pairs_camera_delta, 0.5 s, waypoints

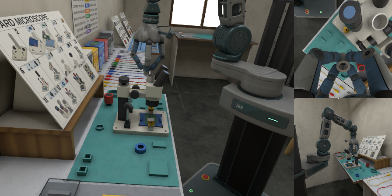R 0 -127 796, -7 90 43, -100 -7 -2, 24, tips 0 -20 157, 21 0 157, 0 23 158, -22 0 157. Base. Camera 1215, 7 -90 -43

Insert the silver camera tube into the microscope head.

position x=+16 y=-21 z=-108 rotation rx=+0.0 ry=+0.0 rz=-0.1 grip=-15 thumb thumb_x=+0 thumb_y=+10 thumb_z=-5 index index_x=-15 index_y=+0 index_z=-7 middle middle_x=+0 middle_y=-16 middle_z=-8 ring ring_x=+15 ring_y=+0 ring_z=-7 | base forward=+0 left=+0 turn_left=+0.0
